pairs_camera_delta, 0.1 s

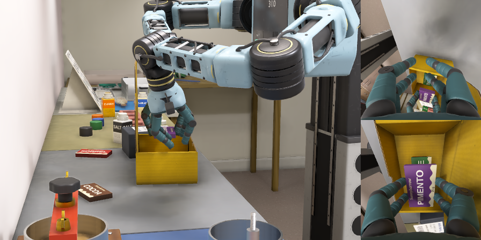R -43 25 1417, 1 98 19, -100 2 -5, 51, tips 19 -34 131, 19 33 131, -19 34 131, -19 -33 131. L -10 40 1240, 22 87 44, -96 26 -4, 18, tips 19 17 131, 19 -17 131, -19 -17 131, -19 17 131. Base. Camera 385, 0 -98 -17

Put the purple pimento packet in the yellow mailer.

R: position x=-1 y=+6 z=-5 rotation rx=-0.5 ry=-0.6 rz=+0.0 grip=-15 thumb thumb_x=+0 thumb_y=+10 thumb_z=-2 index index_x=+0 index_y=-17 index_z=-4 middle middle_x=+0 middle_y=-17 middle_z=-4 ring ring_x=+0 ring_y=+17 ring_z=-4 | L: position x=+0 y=+0 z=+0 grip=+1 thumb thumb_x=+0 thumb_y=+0 thumb_z=+0 index index_x=+0 index_y=-1 index_z=-1 middle middle_x=+0 middle_y=+0 middle_z=+0 ring ring_x=+0 ring_y=+0 ring_z=-1 | base forward=+0 left=+0 turn_left=+0.0
